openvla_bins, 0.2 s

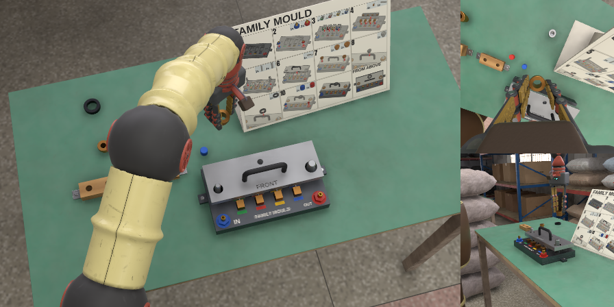R -18 -94 1416, -2 40 92, 76 -59 27, 35. Base. Camera 1433, 1 -41 -91

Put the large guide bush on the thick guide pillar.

167 143 121 128 137 147 49 128 128 128
